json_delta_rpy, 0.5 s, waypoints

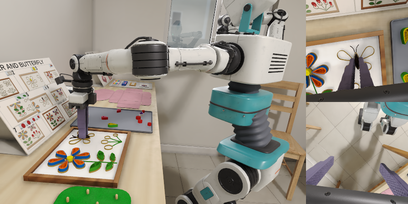R 312 -203 274, 0 0 -100, 0 100 0, 128. L 333 595 29, 0 0 -100, 75 -66 0, 12. Base. Camera -318 856 370, 71 -65 -28, -65 -75 9

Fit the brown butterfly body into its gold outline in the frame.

{"right": {"position": {"x": 0.2, "y": 0.4, "z": -0.1}}, "left": {"position": {"x": -0.2, "y": 0.3, "z": -1.6}, "grip": 0.21}}
